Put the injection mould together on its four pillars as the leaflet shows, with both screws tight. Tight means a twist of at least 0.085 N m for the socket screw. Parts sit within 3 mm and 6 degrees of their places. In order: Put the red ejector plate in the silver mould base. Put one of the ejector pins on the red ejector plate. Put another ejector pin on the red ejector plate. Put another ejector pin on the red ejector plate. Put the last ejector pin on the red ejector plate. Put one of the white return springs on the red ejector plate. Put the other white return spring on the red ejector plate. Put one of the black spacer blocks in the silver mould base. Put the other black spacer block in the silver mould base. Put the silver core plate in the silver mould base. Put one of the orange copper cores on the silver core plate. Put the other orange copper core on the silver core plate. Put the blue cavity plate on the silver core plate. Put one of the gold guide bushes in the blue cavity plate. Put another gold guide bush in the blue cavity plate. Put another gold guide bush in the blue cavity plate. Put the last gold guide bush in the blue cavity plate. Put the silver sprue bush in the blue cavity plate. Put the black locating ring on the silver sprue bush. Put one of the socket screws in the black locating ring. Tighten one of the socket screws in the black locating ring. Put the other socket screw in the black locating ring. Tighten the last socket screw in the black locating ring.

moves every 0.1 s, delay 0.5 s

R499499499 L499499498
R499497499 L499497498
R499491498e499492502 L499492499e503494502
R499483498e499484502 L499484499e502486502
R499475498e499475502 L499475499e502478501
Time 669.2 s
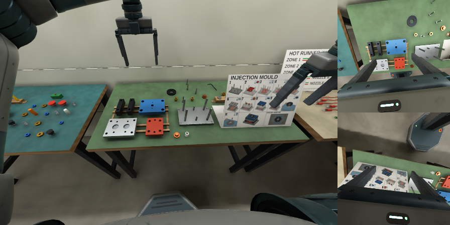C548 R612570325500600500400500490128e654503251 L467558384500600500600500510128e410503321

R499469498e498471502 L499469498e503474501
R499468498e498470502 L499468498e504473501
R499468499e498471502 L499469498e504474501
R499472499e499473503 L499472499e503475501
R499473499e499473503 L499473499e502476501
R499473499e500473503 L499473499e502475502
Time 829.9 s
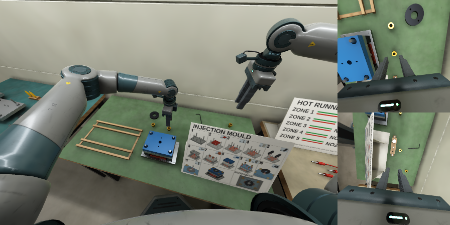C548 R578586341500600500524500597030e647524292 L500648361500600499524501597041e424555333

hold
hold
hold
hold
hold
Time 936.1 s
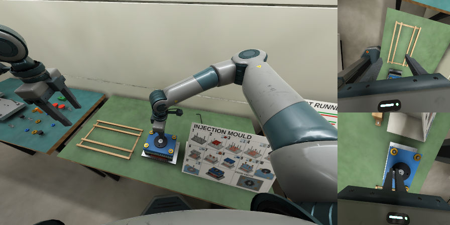C548 R490638331500600500476500403008e569544346 L400586326500600500487500599084e344513262

R502500499500569500500e502508500
R502500499500570501500
R502500499500570501500
R502499499500570501500e503507500
R502499499499569500500 Le501500502
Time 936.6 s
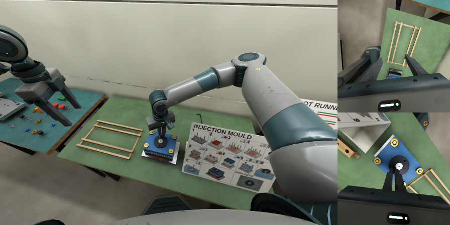C548 R490638331500600500402500480008e570547346 L400586326500600500487500599084e344513262

R502499499499569500500
R502499499500569500500
R502499499500569500500
R502499499500569500500
R502499499500569500500
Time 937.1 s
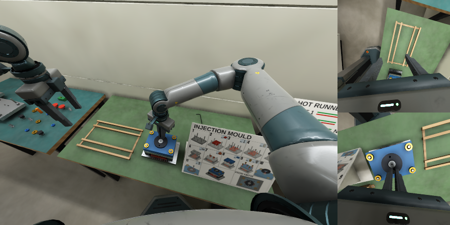C548 R490637331500600500434500575008e571549346 L400585326500600500487500599084e344513262

R502499499500570500500
R502499499500570500500
R502499499500570500500e500510499
R502499499500569500500
R502499499500569500500
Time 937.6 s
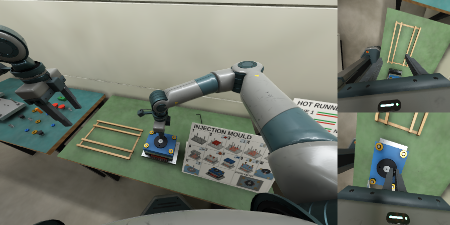C548 R490638331500600500531500595008e572554345 L400586325500600500487500599084e344513262

R502499499500569500500e501509499
R502499499500569500500
R502499499500569500500
R502499499500569500500
R502499499500553500500
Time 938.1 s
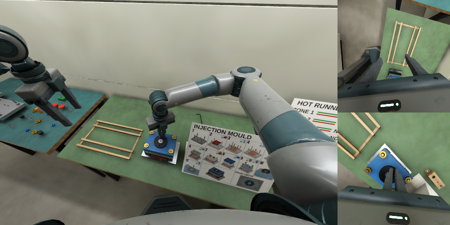C548 R490638331500600500595500531008e573558345 L400586325500600500487500599084e344513261

R502499499500530500500
R502499499500511500500
hold
hold
R502499499500497500510
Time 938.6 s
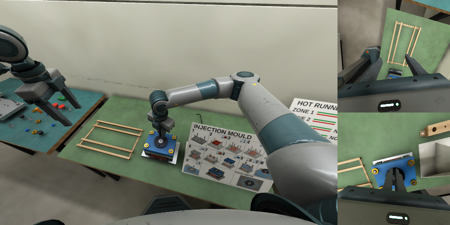C548 R490638331500600500568500427008e574564344 L400586325500600500487500599084e344513261

R502499499500490500507
R501499499500470500500e499491502
R500499499500450500500
R500499499500435500500
R500499499501430500500
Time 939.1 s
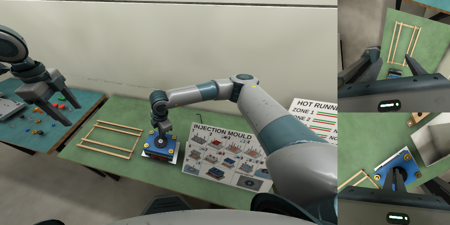C548 R490638331500600500554500416008e574565344 L400586326500600500487500599084e344513262

R501499499500429500500e497489501
R501499499500429500500
R502499500500428500500
R501499499500428501500e499490501
R501499499500428501500
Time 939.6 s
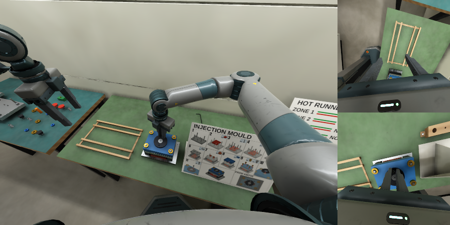C548 R490638331500600500588500452015e573561344 L400586326500600500487500599084e344513261

R501499499500429500500
R501499499500429500500e497490501
R501499499500429500500
R501499499500429500500
R501499499500428500500e499489501
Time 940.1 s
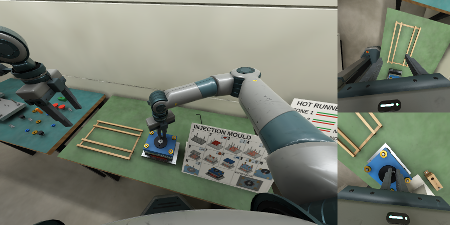C548 R490639331500600500578500563015e572556345 L400587326500600500487500599084e344513262

R502499499500428500500
R501499499500428500500
R501499499500429500500
R501499499500429500500
R501499499500429500500e497491500
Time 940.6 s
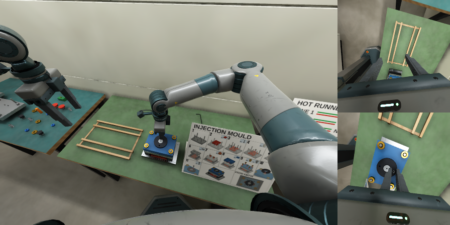C548 R490638331500600500482500598015e571552346 L400586326500600500487500599084e344513262

R501499499500428500500
R501499499500428500500
R501499499500428500500
R501499499500429500500e496494500
R501499499500429500500
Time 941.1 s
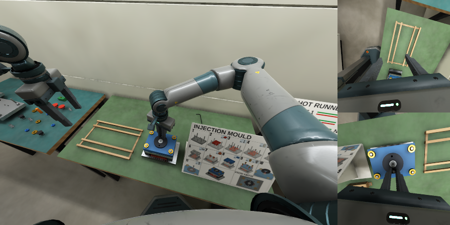C548 R490638331500600500409500541015e571549346 L400586326500600500487500599084e344513262

R501499499501429500500
R501499499501432500485
R501499499500449500500e497496500
R501499499500474500500
R502499499500511500500
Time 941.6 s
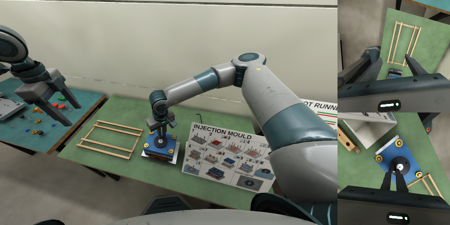C548 R490638331500600500428500431015e569545346 L400586326500600500487500599084e344513261

R502499499500541500500
R502499499500561500500e501505500
R501499499500568500500
R501499499500569500500
R501499499500569500500
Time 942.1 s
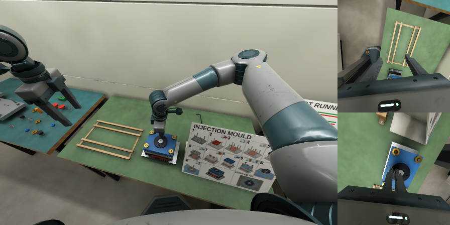C548 R490638331500600500495500400009e569543346 L400586326500600500487500599084e344513262

R501499499500569501500e503506500
R501499499500569501500
R502499499500569500500
R502499499500569500500
R502499499500570500500e503507500
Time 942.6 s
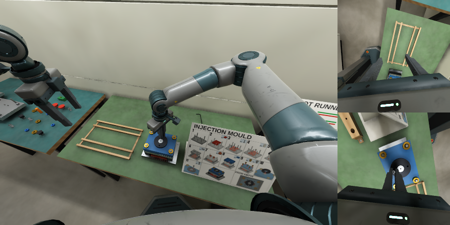C548 R490638331500600500425500434009e570545346 L400586326500600500487500599084e344513262

R502499499500570500500
R502499499500570500500
R502499499500569500500
R502499499500569501500
R502499499500569500500e501509499
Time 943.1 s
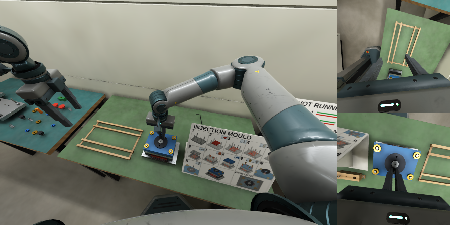C548 R490639331500600500409500541009e571550346 L400587326500600500487500599084e344513262

R502499499500569500500 Le501500503
R502499499500569500500e502506500
R502499499500570500500
R502499499500570500500
R502499499500569500500
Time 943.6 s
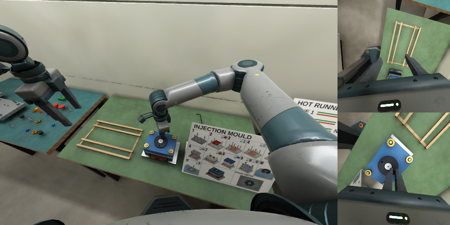C548 R490638331500600500480500598009e572552345 L400586326500600500487500599084e344513261

R502499499500569500500
R502499499500569500500e502508499
R502499499500569500500
R502499499500569500500
R502499499500570500500
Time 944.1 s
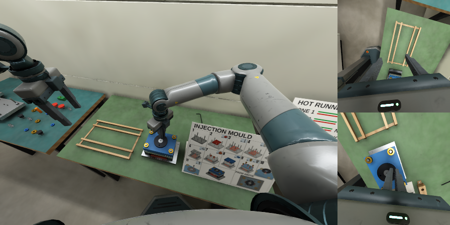C548 R490637331500600500575500567009e573555345 L400585325500600500487500599084e344512261

R502499499500569500500
R502499499500553500500e500507499
R502499499500530500500
hold
hold
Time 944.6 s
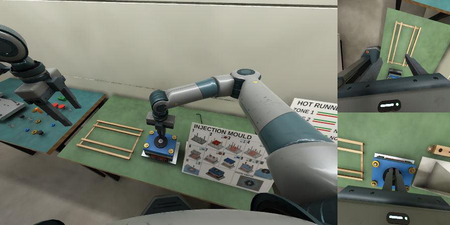C548 R490638331500600500595500470009e573561345 L400586326500600500487500599084e344513262

hold
R502498499500497500510
R502498499500490500507
R501499499500470500500
R500499499500450500500
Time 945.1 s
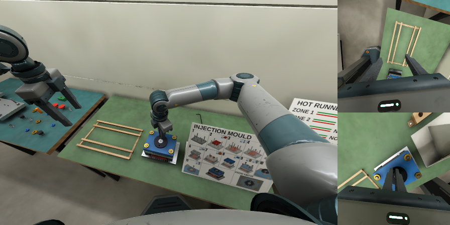C548 R490638331500600500554500416009e574564344 L400586326500600500487500599084e344513262

R500499499500435500500
R501499499500430500500
R501499499500429500500e499487502
R501499499501428500500
R501499499501428500500
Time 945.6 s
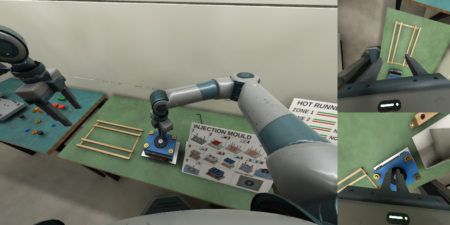C548 R490638331500600500570500429016e573563344 L400586326500600500487500599084e344513262

R501499498500428500500
R501499499500429500500e499490501
R501499499500429500500
R501499499500429500500
R502500499500428500500
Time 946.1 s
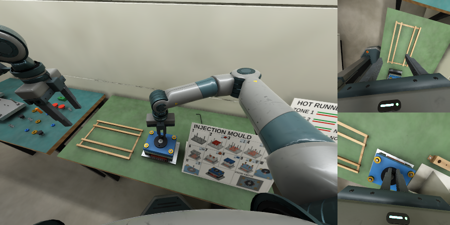C548 R490638331500600500599500514016e573558345 L400586326500600500487500599084e344513261

R501499499500428500500e499489501
R501499499500428500500
R501499499500429500500
R501499499500429500500
R501499499500429500500
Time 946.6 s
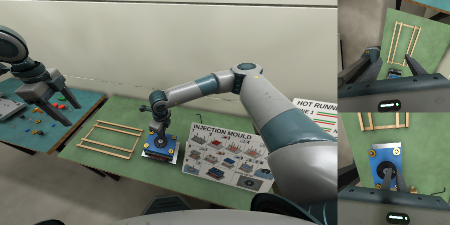C548 R490638331500600500534500594016e572554345 L400586326500600500487500599084e344513262

R501499499500428500500e497492501
R501499499500428500500
R501499499500428500500
R501499499500429500500e495493500
R501499499500429500500
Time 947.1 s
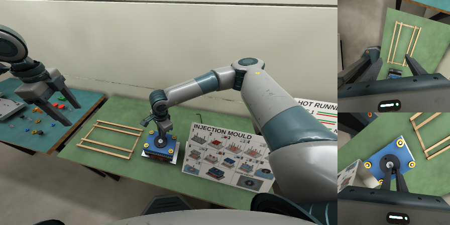C548 R490638331500600500434500575016e571550346 L400586326500600500487500599084e344513261

R501499499501429500500
R501499499501428500500
R501499499501428500500e496491500
R501499499500432500485
R501499499500450500500
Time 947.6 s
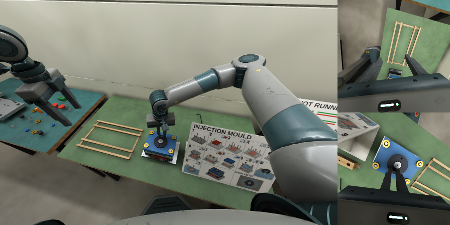C548 R490638331500600500406500467016e570546346 L400586326500600500487500599084e344513262

hold
R502499499500510500500
R502499499500541500500
R502499499500561500500
R502499499500568500500e500505500
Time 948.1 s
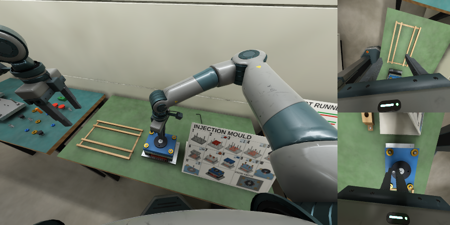C548 R490638331500600500482500402009e569543346 L400586326500600500487500599084e344513262

R501499499500569500500
R501499499500569500500
R501499499500570500500
R501499499500570500500
R502499499500570501500e502507500
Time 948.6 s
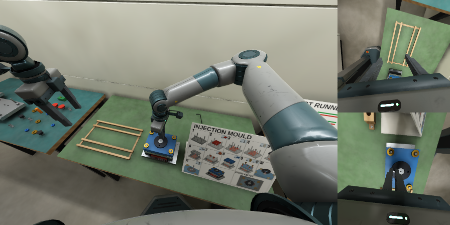C548 R490638331500600500449500414009e570545346 L400586326500600500487500599084e344513261

R502499499500569501500
R502499499500569501500
R502499499499569500500
R502499499499569500500e503507500
R502499499500569500500
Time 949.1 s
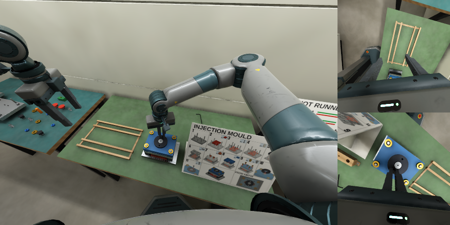C548 R490638331500600500400500490009e570547346 L400586326500600500487500599084e344513261

R502499499500569500500
R502499499500569500500
R502499499500570500500
R502499499500570500500
R502499499500570500500e500509499
